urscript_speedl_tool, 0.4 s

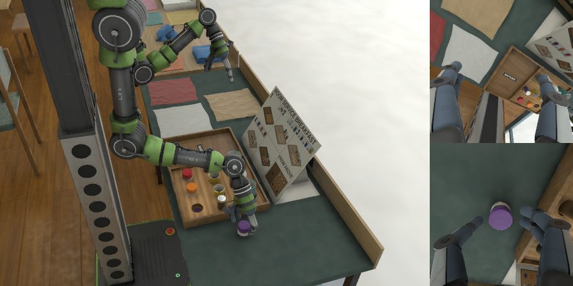R 92 1084 879, -1 100 0, -58 0 81, 63, tips 0 -41 145, 12 40 147, -12 40 147. L 13 832 1492, 0 100 0, 68 0 -73, 126, tips 0 75 145, 12 -74 147, -12 -74 147. Base. Camera 1135, 0 63 77, 100 1 0

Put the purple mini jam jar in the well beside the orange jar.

speedl(in_tool([0.000, 0.000, 0.002, 0.00, 0.00, 0.00]), a=5) # right
rq_move(146) # right
set_thumb([0.000, 0.011, 0.000]) # right
set_index([0.000, -0.014, 0.000]) # right
set_middle([0.000, -0.014, 0.000]) # right
speedl(in_tool([0.000, 0.000, 0.000, 0.00, 0.00, 0.00]), a=5) # left
rq_move(0) # left
set_thumb([0.000, 0.000, 0.000]) # left
set_index([0.000, 0.000, 0.000]) # left
set_middle([0.000, 0.000, 0.000]) # left
set_base([0.000, 0.000, 0.000])
